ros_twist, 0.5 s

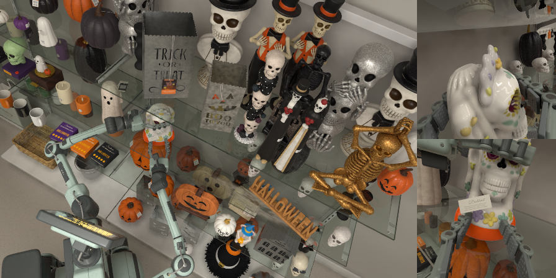R 445 442 1107, 21 97 -8, 98 -22 0, 59. L 481 507 1229, 100 8 0, 8 -100 -1, 99. Camera 193 -443 2412, 30 52 -80, 94 -30 16

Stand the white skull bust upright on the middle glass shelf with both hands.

right_twist: {linear: {x: 0.000, y: 0.000, z: -0.002}, angular: {x: 0.00, y: 0.00, z: 0.00}}
right_gripper: {position: 0.070}
left_twist: {linear: {x: 0.000, y: 0.000, z: -0.001}, angular: {x: -0.01, y: 0.00, z: -0.01}}
left_gripper: {position: 0.116}
